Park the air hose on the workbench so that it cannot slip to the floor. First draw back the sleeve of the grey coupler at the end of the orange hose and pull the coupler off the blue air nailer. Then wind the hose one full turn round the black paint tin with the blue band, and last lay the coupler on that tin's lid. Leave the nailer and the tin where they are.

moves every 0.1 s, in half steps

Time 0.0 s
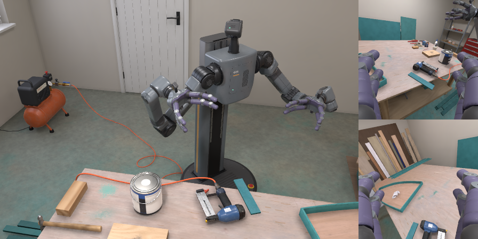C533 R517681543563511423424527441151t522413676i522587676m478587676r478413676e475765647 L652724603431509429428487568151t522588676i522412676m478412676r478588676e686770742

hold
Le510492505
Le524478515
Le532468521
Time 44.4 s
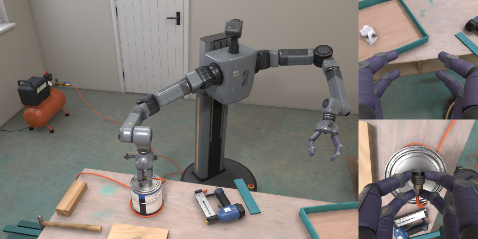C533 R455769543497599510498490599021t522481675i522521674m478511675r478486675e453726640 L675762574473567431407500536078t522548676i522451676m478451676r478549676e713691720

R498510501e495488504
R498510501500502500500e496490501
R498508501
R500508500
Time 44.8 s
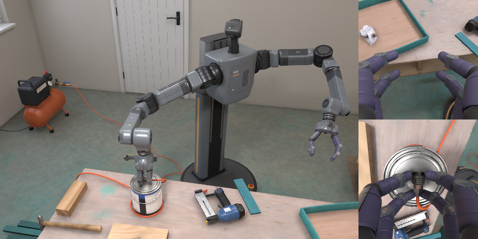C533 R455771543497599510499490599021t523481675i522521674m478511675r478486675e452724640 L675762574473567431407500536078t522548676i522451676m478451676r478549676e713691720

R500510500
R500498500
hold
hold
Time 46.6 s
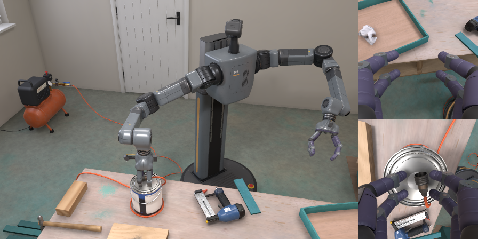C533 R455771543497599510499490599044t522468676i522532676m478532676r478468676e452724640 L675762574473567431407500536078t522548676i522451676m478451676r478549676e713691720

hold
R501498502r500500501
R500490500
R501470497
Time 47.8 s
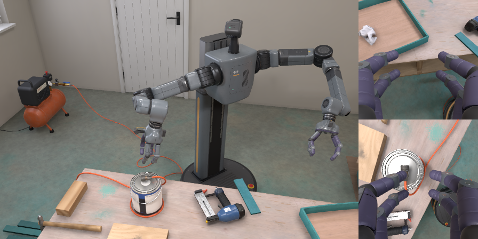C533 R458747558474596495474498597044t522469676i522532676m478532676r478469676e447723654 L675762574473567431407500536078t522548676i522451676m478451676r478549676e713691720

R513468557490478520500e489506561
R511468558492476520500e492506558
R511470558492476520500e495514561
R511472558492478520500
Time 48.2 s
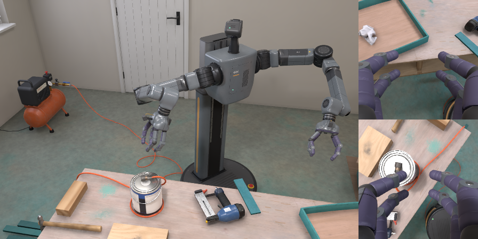C533 R460740571461590480457501590044t522469676i522532676m478532676r478469676e445726669 L675762574473567431407500536078t522548676i522451676m478451676r478549676e713691720

R510472554492478520500
R507476546493482517500e507524546
R505482534496488512500e510530528
R503492516497494505500
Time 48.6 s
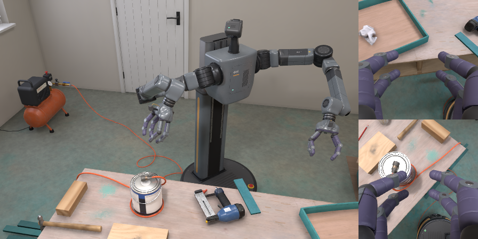C533 R462735579454584470446500584044t522469676i522532676m478532676r478469676e447731680 L675762574473567431407500536078t522548676i522451676m478451676r478549676e713691720

R501500504501498502500
hold
hold
hold
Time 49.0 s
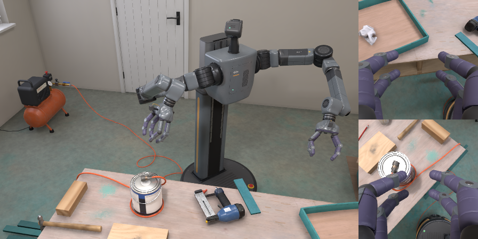C533 R462735580454584471446499584044t522469676i522532676m478532676r478469676e447731680 L675762574473567431407500536078t522548676i522451676m478451676r478549676e713691720

hold
hold
hold
hold
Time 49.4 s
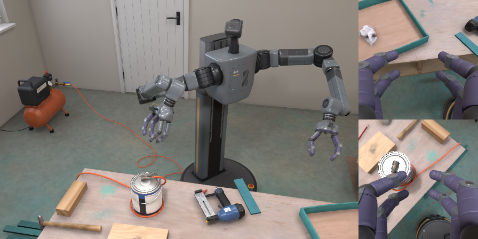C533 R462735580454584471446499584044t522469676i522532676m478532676r478469676e447731680 L675762574473567431407500536078t522548676i522451676m478451676r478549676e713691720

hold
hold
hold
hold
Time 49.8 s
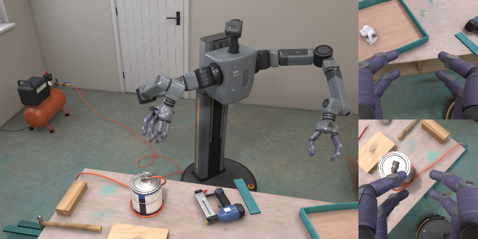C533 R462735580454584471446499584044t522469676i522532676m478532676r478469676e447731680 L675762574473567431407500536078t522548676i522451676m478451676r478549676e713691720

done
